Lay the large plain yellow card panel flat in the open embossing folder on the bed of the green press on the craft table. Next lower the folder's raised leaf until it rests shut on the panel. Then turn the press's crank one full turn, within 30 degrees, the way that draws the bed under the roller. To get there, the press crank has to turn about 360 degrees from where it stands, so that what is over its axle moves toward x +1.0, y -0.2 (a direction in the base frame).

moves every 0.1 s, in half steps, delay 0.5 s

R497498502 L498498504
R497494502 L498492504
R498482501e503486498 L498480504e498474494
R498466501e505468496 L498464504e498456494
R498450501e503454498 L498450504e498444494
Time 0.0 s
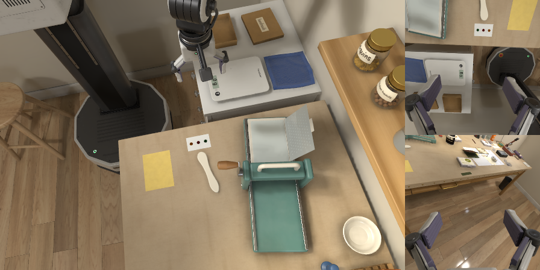C565 R335655282574541446462459417096e283556319 L488643355500600500401500483096e507565427

R497442502e500446503 L498442504e496442495
R497442502e500448503 L498442504e495442497
R497450502e503454500 L497448502e496444495
R498456501e503458498 L497454502e498448494
R498458501e503462498 L498458504e498450494
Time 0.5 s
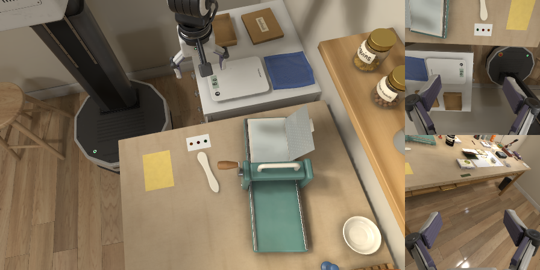C565 R335649282574541446462459417096e283549320 L488637355500600500401500483096e507559428

R498462501e503464495 L498462504e499452493
R497474502e507476492 L498474504e499460493
hold
hold
hold
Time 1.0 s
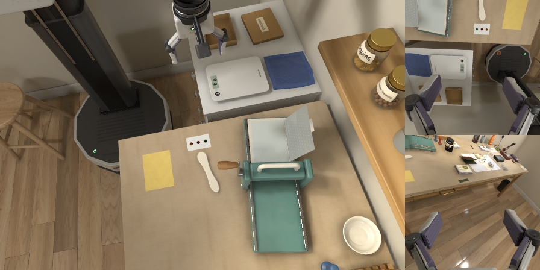C565 R335636282574541446462459417096e283536320 L488624355500600500401500483096e506546428

hold
hold
L488512497499490506495
L477530490501478512488
L472544484502470516500
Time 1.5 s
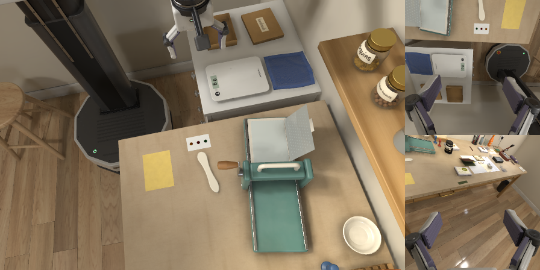C565 R335633282574541446462459417096e283533319 L488621355500600500401500483096e507542427

L468548479502466516494
L465550479502464516500
L465550479501464514494
L468548482498464514500
L472544484497464515496
L473538485495466517500
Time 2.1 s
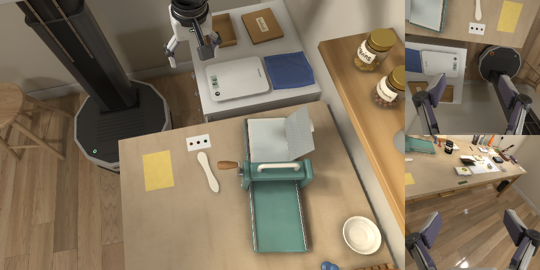C565 R335633282574541446462459417096e283533319 L484628352491600501406492468081e504536417

L476534486494466518496
L479530486492466519500
L480530488491466517495
L477532487492466516500
L473536485496464514494
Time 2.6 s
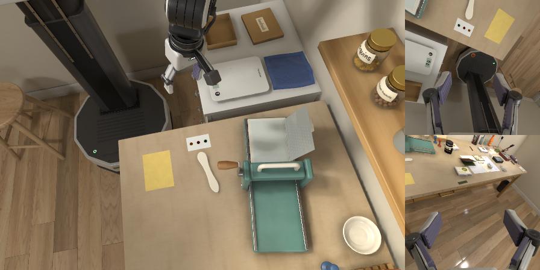C565 R335633282574541446462459417096e283533319 L476641346479598497422481440067e501535404

L471542482499462508500
L468550479501462504491
L464558477502462499500
L462562474502462496491
L459566474499464493500
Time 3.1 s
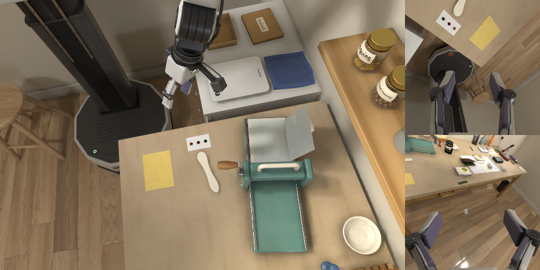C565 R335633282574541446462459417096e283533319 L471650342467593484448467421054e503541400

L459570474497464490491
L459572474494464487500
L458572472489466486491
L456572471483468485500
L458572469479470486486
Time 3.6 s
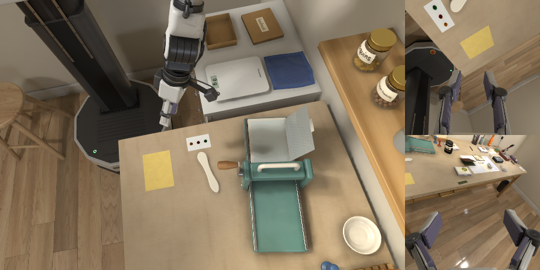C565 R335633282574541446462459417096e283533319 L462665335473593475477468408033e490543372

L459568471474472487500
L461564473473474488500
L467554478474480490500
L474542483478484492500
L484524490486490496500
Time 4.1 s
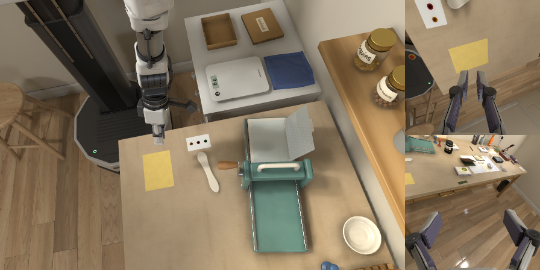C565 R334633282574541446462459417096e283533320 L452684327493592462502462407011e463559344

L493508498
hold
hold
hold
hold
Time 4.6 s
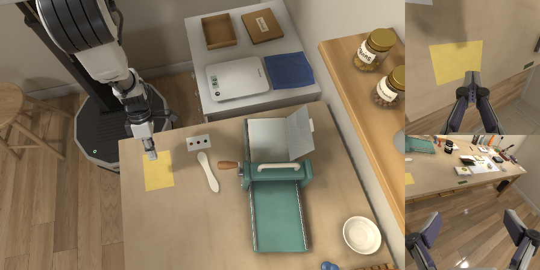C565 R334633282574541446462459417096e283533320 L444699321510583445514444418000e443578335

hold
L500498503
hold
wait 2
L502514486
L506530469
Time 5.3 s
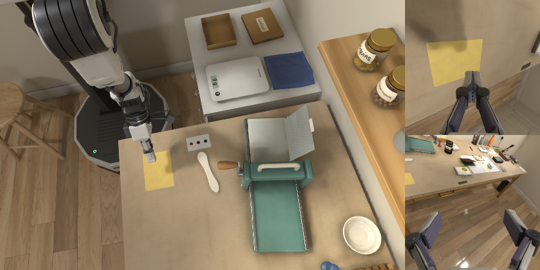C565 R334633282574541446462459417096e283533320 L444699320511582444515443419000e443578334

L508542458
L509546457
L507544461
L506540469
L505532481
L501524494
L496514521
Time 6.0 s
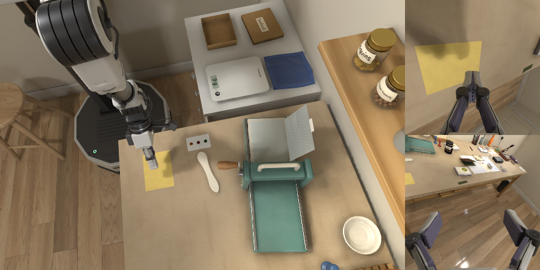C565 R334633282574541446462459417096e283533320 L445706313511582444515443419000e442585335

L492504547
L489504567
L489504573
L489504573
L487504571
